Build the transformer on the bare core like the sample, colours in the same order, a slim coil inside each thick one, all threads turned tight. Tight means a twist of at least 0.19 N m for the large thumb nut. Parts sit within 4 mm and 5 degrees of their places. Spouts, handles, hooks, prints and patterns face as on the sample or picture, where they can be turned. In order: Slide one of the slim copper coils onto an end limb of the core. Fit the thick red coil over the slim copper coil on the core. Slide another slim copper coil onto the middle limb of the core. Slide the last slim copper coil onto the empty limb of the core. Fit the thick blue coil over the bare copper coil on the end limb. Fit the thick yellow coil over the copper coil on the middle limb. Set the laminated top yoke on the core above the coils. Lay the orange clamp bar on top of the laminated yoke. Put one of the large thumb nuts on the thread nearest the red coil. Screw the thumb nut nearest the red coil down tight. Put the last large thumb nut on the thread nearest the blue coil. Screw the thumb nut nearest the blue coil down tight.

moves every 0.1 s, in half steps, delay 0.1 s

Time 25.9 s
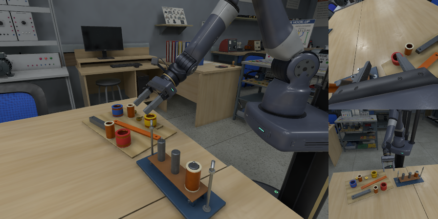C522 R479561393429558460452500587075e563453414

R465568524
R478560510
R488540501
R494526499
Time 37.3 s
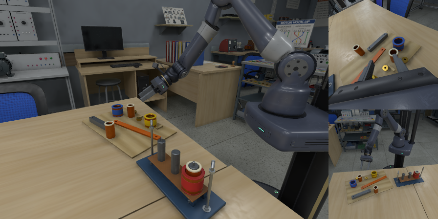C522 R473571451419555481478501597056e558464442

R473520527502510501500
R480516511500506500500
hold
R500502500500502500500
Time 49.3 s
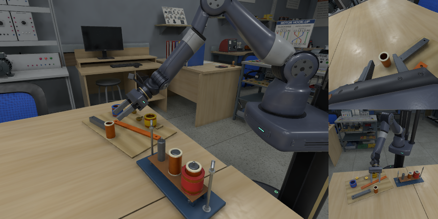C522 R454575410424554463457500590055e545473423

hold
hold
R503498499
hold
R503496499
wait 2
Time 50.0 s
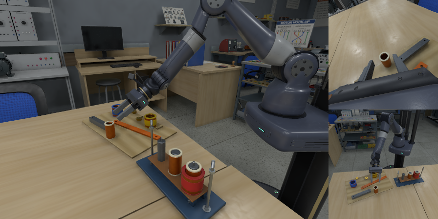C522 R454575410424554464457500590055e545473423

hold
R496506498
R489514495
R479524488
R473528486
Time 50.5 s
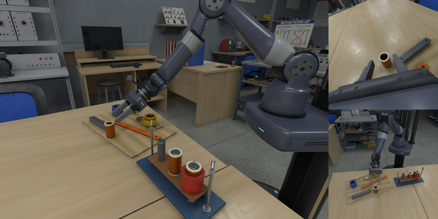C522 R452577409424554463457500590055e543475423

R475528487
R481522489
R487516494
R493510497
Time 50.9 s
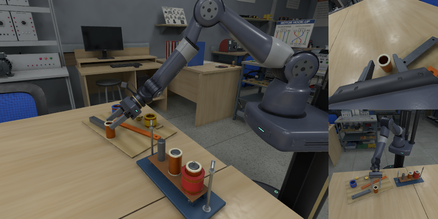C522 R447584406424554463457500590055e539482421

hold
hold
R502498501
hold
R502498501500502500474
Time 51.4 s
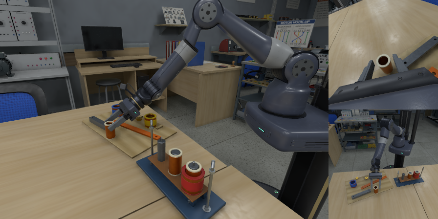C522 R446584406424554464457500590055e538483421

hold
hold
hold
hold
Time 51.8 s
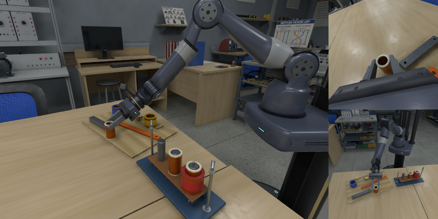C522 R446584406424554464458500591037e538483420

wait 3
R500486500
R503468499
R513440495500498500500
R527424488
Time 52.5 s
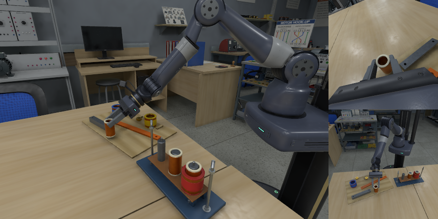C522 R446580406424554464457500590037e539481420

R548418476500496500500
R567424467500492500500
R579432461499492502500
R582440460499492502500
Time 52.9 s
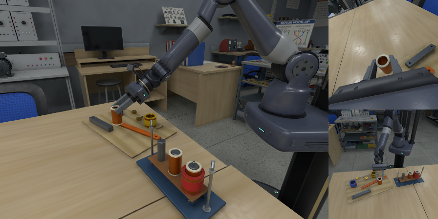C522 R458564400426555461454500589037e550466418

R585446457500492500500
R589450457500490500500
R592458456500490500500
R593466454500492500500
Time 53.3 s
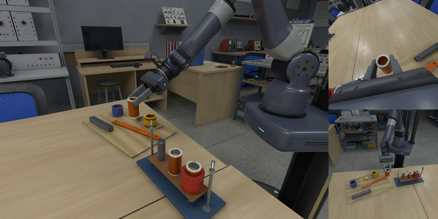C522 R476553391428554457449500586037e564452414

R596476451500492500500
R599486450500490500500
R595496450498490499500
R588506450498492499500
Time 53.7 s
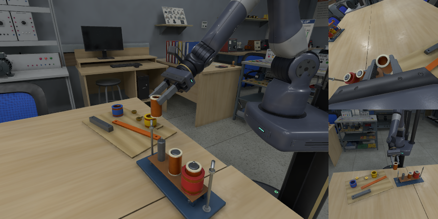C522 R497548380431555453443500582037e578443410

R567518453
R542528460499496502500
R519530473
R499520487
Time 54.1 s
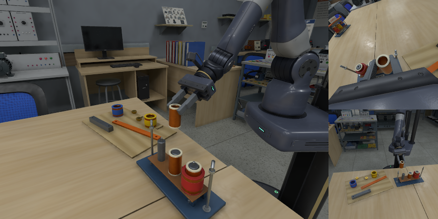C522 R510553370432554450441500580037e581442405

R495510496
hold
R502498501
hold
hold
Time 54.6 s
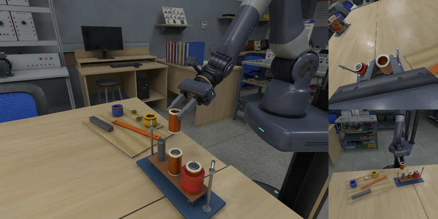C522 R509555369432554450440500580037e577444403

hold
hold
hold
hold
hold
R501498503
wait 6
R490498493
R477498483
R464500473
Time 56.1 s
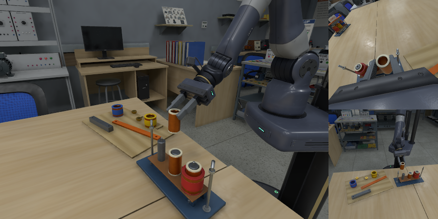C522 R508555369432554450440500580037e577444403

R459502469
R468510475
R481516485
R494518495
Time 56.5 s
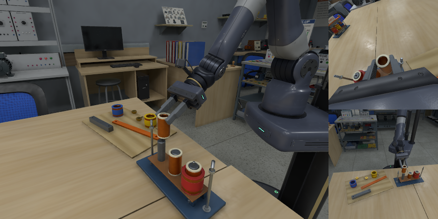C522 R500556363433554450440500580037e573447400

R499516502
R501520503
R501526503
R502540501
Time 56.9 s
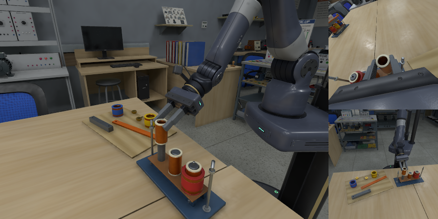C522 R499561362432554450440500580037e568450398

R504552502
R502554501
R501548503
R501532503
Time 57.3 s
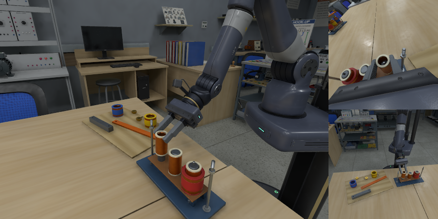C522 R499572362432554450440500580037e559458396

R502518501
R504508502
hold
hold
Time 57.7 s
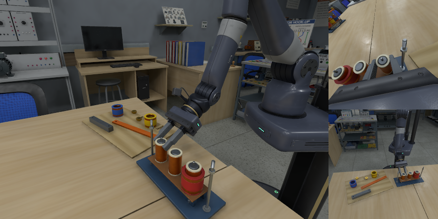C522 R499577362432554450440500580037e555462395

R501502503501500498510
R501502503501500498507
R502500501
hold
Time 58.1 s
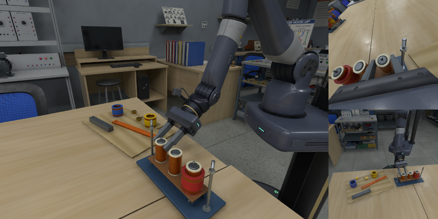C522 R499577362433554450441500580044e554462395

hold
hold
R506486505
R513468510
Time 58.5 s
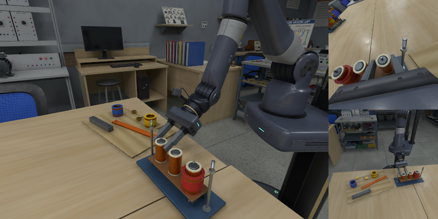C522 R499577362433554450440500580044e555462395

R520446518
R523432528500502500500
R508434552500504500500
R488452576500506500530
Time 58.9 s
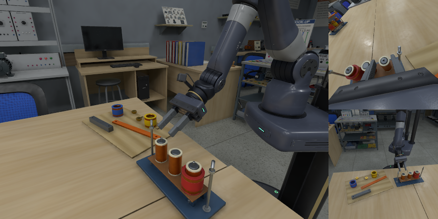C522 R503565367432554451441500581044e564453399

R468480591500510500500
R455500596500512500500
R450512596503512499500
R449516595503514499500
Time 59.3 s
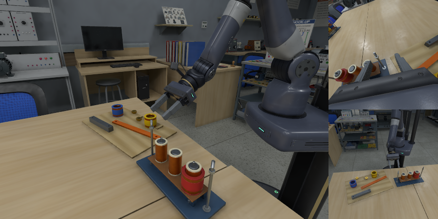C522 R495561386429555456447500585071e567450410

R447514595500514500500
R448516597500514500500
R448516597501514498500
R448516597501514498500
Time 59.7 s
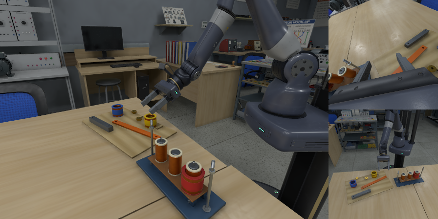C522 R484565407425555464456500590074e562455420

R449514595500514500500
R449514593500514500500
R449514593503514499500
R449514595503514499500
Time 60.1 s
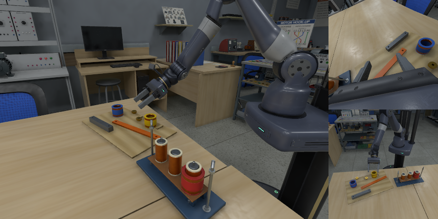C522 R472569428422556471465501594074e557461430

R449514595500514500500
R449516595500514500500
R448518593501514498500
R449518585501512498500
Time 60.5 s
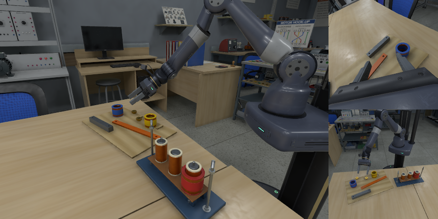C522 R460573449420557479475500597074e552469439

R452520568500510500500
R458522549500510500500
R469520526502508501500
R481514509502504501500
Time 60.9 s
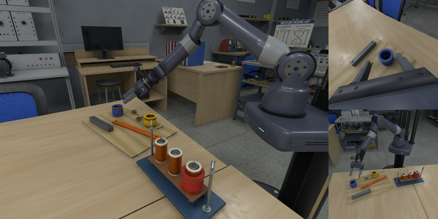C522 R450578463420558485482501598074e548480446

R491506500
hold
hold
hold
hold
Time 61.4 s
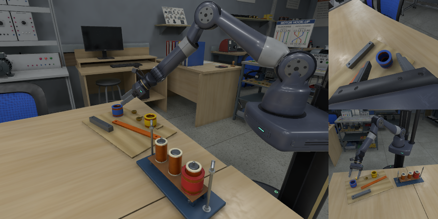C522 R448579463419558487484500599074e546483446

hold
R503498499
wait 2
R493508497
R481520494
R470532493
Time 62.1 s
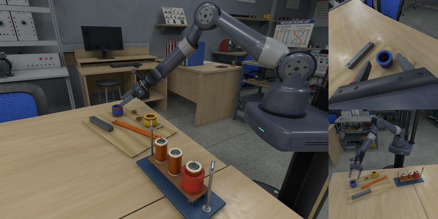C522 R447581463419558486483500599074e545483446

R469534495
R476528496
R485514495
R493506497
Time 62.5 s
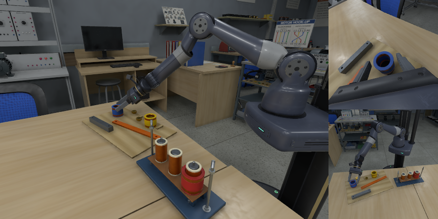C522 R441587462419558486483500599074e541492445

hold
hold
hold
R502496501500500500475
hold
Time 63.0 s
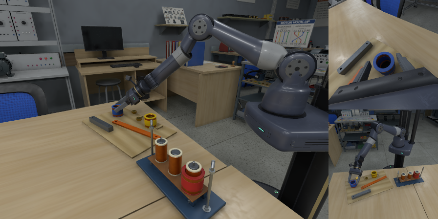C522 R440588461419558487483500599074e540493445

hold
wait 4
R503498499500500500490
hold
hold
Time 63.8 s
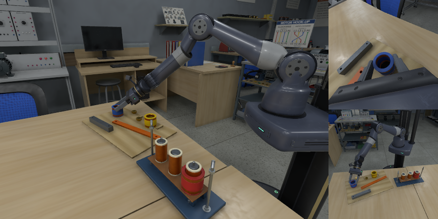C522 R440588461419558487484500599056e540493445

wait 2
R502484501
R503468497
R509446489
R522436475
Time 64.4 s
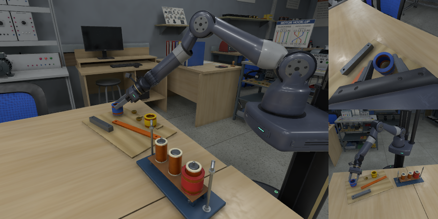C522 R440584461420558487484500599056e541490445

R541440453499496502500
R557456431500490500500
R565468419500488500500
R567476418500488500500
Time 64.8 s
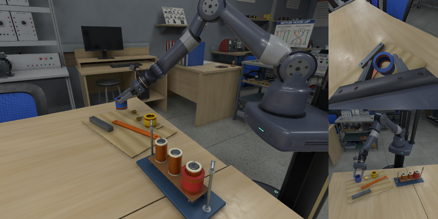C522 R450573449420558483479500598056e547476439

R570480417500486500500
R568480416500486500500
R568480416499486502500
R570480417499486502500
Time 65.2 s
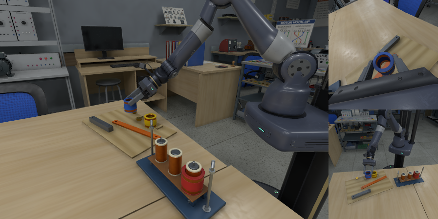C522 R465568431422558476470500595056e553465432

R567480418500486500500
R568480416500486500500
R570480417498488499500
R571478415498486499500
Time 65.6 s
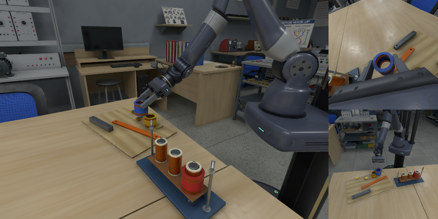C522 R479565413425558468461500592056e560456424

R567478418500486500500
R567480418500486500500
R570480417499486502500
R569480419499488502500
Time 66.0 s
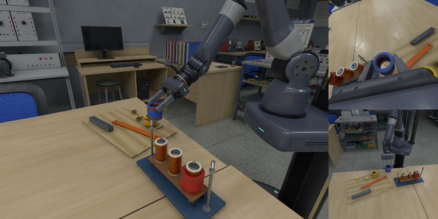C522 R494560395429558461452500588056e568449416

R565482419500488500500
R560484420498486499500
R548490427498488499500
R531498440500492500500
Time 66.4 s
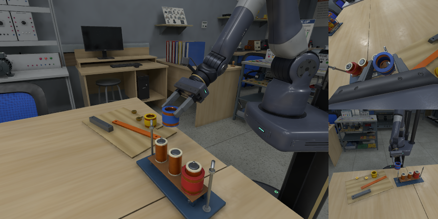C522 R508557377433558454444500583056e576444408

R510504458500494500500
R497506477500496500500
R495504491
hold
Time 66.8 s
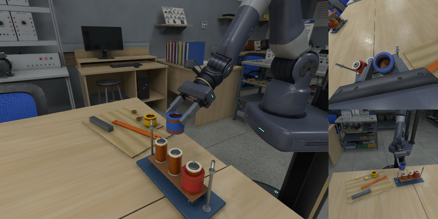C522 R509558369434559452441500581056e577445403

hold
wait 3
R498498504
hold
R501498503
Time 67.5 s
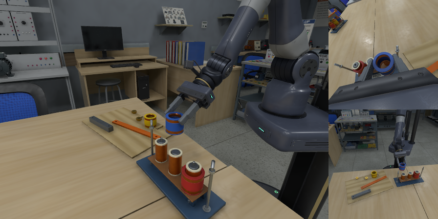C522 R509558369434558452441500581056e576445402

hold
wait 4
R492498494
R479498484
R464500473
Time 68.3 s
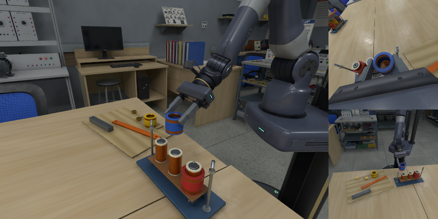C522 R508559369434558452441500581056e576445402

R456502467499500502500
R468510475
R482518486
R495518498
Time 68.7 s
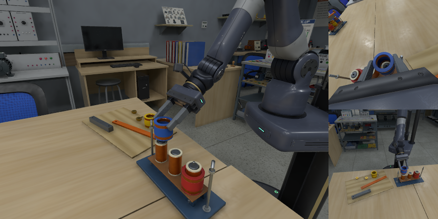C522 R500560362434558452441500581056e571448399

R500516500
R502518501
R502524501
R501536503
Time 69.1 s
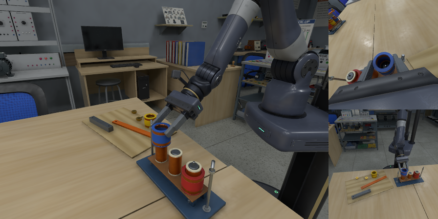C522 R499565362434558452441500581056e566452397

R501550503
R503552503
R504546502
R504532502
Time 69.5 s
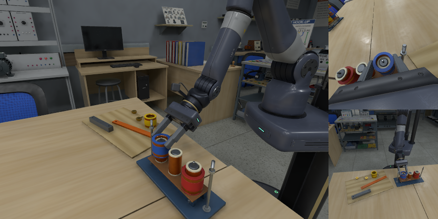C522 R499575362434558452441500581056e558459395

R502520501
hold
hold
R503500503500498500510
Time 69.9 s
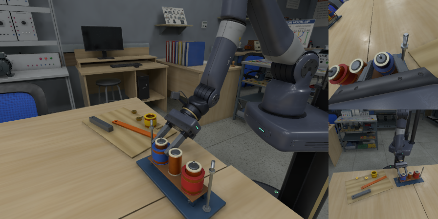C522 R499580362434558452441500581056e554463394

R503500503500498500506
hold
hold
R502500501
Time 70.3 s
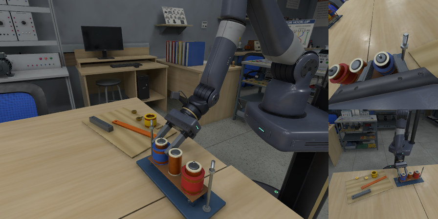C522 R499580362435558451440500580059e554463394

hold
hold
hold
R503486503
R506468505
